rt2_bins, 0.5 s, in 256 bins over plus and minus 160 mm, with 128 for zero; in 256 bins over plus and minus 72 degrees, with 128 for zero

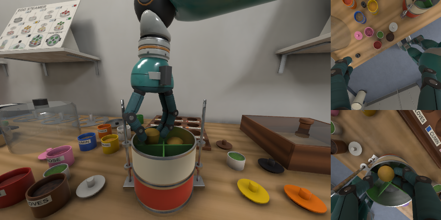R 416 80 122, -4 4 -100, 75 -66 -6, 30, tips 0 -24 145, 12 25 147, -12 21 146. L 290 307 286, -1 1 -100, -57 -82 0, 126, tips 0 82 142, 12 -81 143, -12 -81 142. Base. Head 9 14. Camera 200 15 228, 96 16 -25, 16 -99 0

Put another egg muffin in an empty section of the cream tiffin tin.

0 128 128 125 128 128 128 201 128 128 128 128 129 128 128 128 128 128 128 128 128 128 128 0 128 128 128 128 128 128 128 128 128 128 128 128 128 128
